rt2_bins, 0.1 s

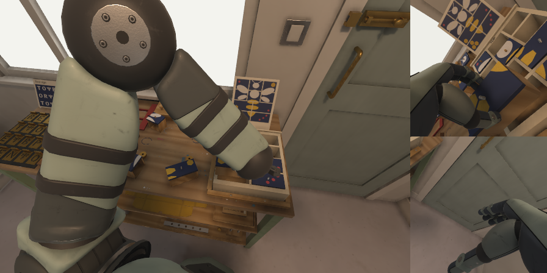R 429 -358 262, 0 0 -100, 100 0 0, 81, tips 13 -10 103, 18 89 104, 3 90 105, -11 90 102. L 440 85 172, 2 7 -100, -95 -31 -5, 49, tips 13 -9 104, 20 -70 105, 6 -70 106, -8 -36 47. Base. Head 26 49. Camera 123 33 630, 59 29 -75, 44 -90 0

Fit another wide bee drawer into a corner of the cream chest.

0 128 128 128 128 128 128 0 128 128 128 128 128 128 128 128 128 128 128 128 129 126 127 128 128 127 147 128 128 128 128 128 128 128 128 128 128 128 128 128 128 128 128 128
